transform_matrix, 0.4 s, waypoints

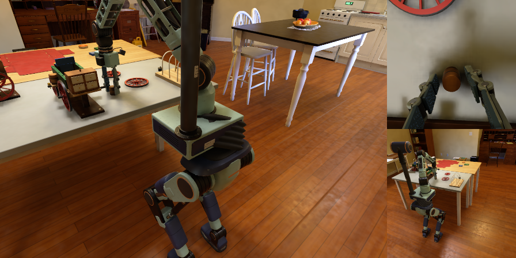R 515 135 850, 0 0 -100, -95 -32 0, 51. Base. Camera -563 545 1320, 63 -56 -54, -65 -76 3
matrix: 0.322 -0.947 -0.003 0.515 -0.947 -0.322 -0.004 0.135 0.003 0.005 -1.000 0.850; gripper: 0.051
base: 0.000 0.000 0.000

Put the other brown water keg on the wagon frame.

matrix: 0.322 -0.947 -0.001 0.515 -0.947 -0.322 -0.004 0.134 0.003 0.003 -1.000 0.849; gripper: 0.019
base: 0.000 -0.001 0.000
